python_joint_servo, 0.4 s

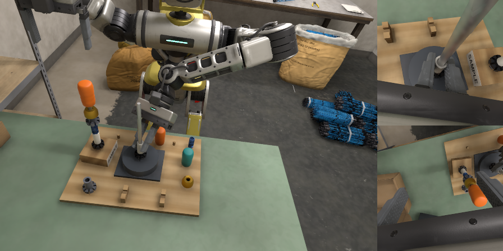R joints 155 43 -124 89 -47 107 -142, 379 -257 322, 0 0 -100, 0 100 0, 110. L joints 117 12 -116 111 55 -54 -85, 483 -56 94, 67 -30 -68, -41 -91 0, 16. Torso joints 299. Base. Camera 906 39 607, -72 5 -70, -5 99 12
right.servo_j([2.704, 0.755, -2.162, 1.556, -0.817, 1.863, -2.472])
right.gripper.move(0.110)
left.servo_j([2.050, 0.203, -2.032, 1.939, 0.962, -0.936, -1.488])
left.gripper.move(0.016)
torso.move(0.299)
base.move(0.000, 0.000, 0.000)

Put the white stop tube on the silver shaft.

left.servo_j([2.049, 0.205, -2.032, 1.936, 0.971, -0.930, -1.494])
left.gripper.move(0.040)
